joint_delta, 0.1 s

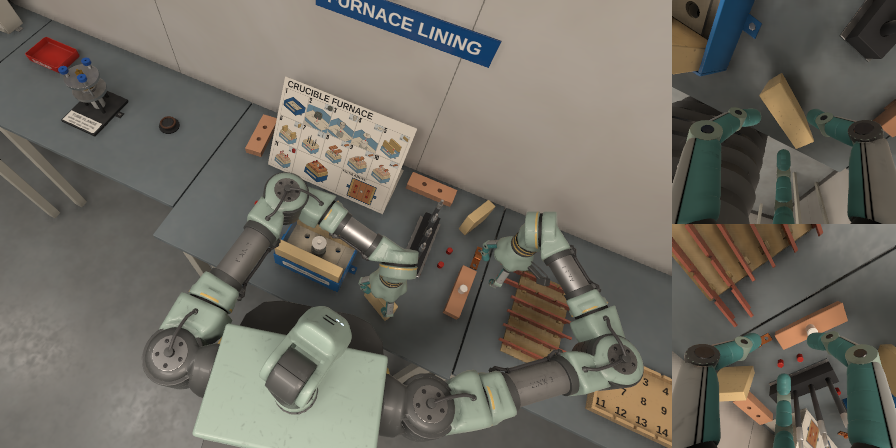R joints 86 71 -85 102 -127 111 69, 444 -442 940, 0 0 -100, -27 96 0, 60, tips 0 -38 147, 33 19 147, -33 19 146. L joints 91 -12 -101 100 -119 94 42, 325 -156 892, 0 0 -100, 75 -66 0, 60, tips 0 38 147, 33 -19 147, -32 -19 146. Torso joints 358. Base. Camera -28 -37 1953, 45 3 -89, 19 -98 6

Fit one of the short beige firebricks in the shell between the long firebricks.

R500500500500500500500501t500500500i500500500m500500500 L475497477492482482503501t500500500i500499500m500500500 B500500500
